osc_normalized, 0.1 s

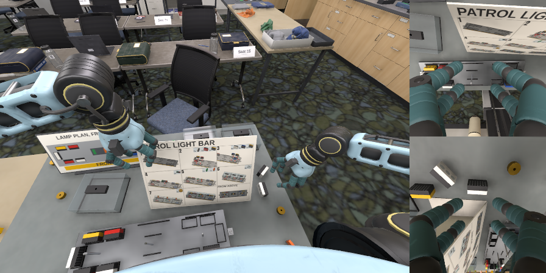R 305 -324 1000, -1 26 -96, -100 -2 0, 39, tips 19 -27 131, 19 27 131, -19 28 131, -19 -27 131. L 351 129 1181, 0 1 -100, -3 -100 -1, 39, tips 19 27 131, 19 -28 131, -19 -28 131, -19 27 131. Base. Camera 129 -16 1534, 60 -9 -79, -15 -99 0

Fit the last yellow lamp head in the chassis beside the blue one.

[0.001, -0.002, -0.001, 0.000, 0.000, 0.000, 0.31, 0.000, 0.000, 0.000, 0.000, 0.000, 0.000, 0.000, 0.000, 0.000, 0.000, 0.000, 0.000, 0.001, -0.002, 0.000, 0.000, 0.000, 0.000, 0.30, 0.000, 0.000, 0.000, 0.000, 0.000, 0.000, 0.000, 0.000, 0.000, 0.000, 0.000, 0.000, 0.031, -0.049, 0.001]
